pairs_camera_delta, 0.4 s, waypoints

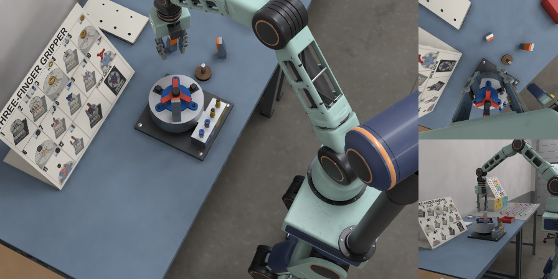R -102 -250 1930, 0 40 92, 93 -34 15, 42. Base. Camera 1849, 1 -39 -92

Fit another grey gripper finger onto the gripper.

position x=-8 y=-68 z=+89 rotation rx=+0.4 ry=-4.4 rz=-9.5 | base forward=+0 left=+0 turn_left=+0.0
